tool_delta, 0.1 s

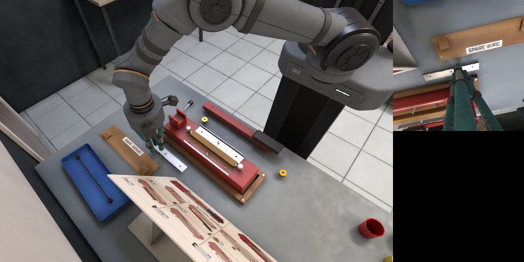R -150 629 406, 1 100 0, -98 1 21, 17. Base. Camera 665, -2 80 59, 100 3 0

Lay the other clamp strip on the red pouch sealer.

R500501510 B500500500
